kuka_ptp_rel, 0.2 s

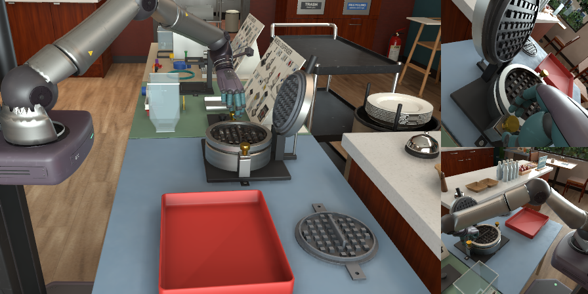R joints -46 60 3 54 -35 85 126, 538 363 114, 1 0 -100, 36 -93 0, 33, tips 16 23 124, 23 71 125, 6 71 125, -10 40 66, -22 39 60. Torso joints 636. Base. Camera 468 -865 581, 2 90 -44, 100 -1 2

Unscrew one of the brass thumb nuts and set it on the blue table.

PTP_REL {A1 0.91, A2 5.53, A3 -0.57, A4 -10.85, A5 5.56, A6 10.20, A7 7.97}
GRIP(25.4)
SET_thumb({thumb_x -1.3, thumb_y 4.7, thumb_z 0.0})
SET_index({index_x 0.0, index_y -3.8, index_z 0.0})
SET_middle({middle_x 0.0, middle_y -4.1, middle_z 0.0})
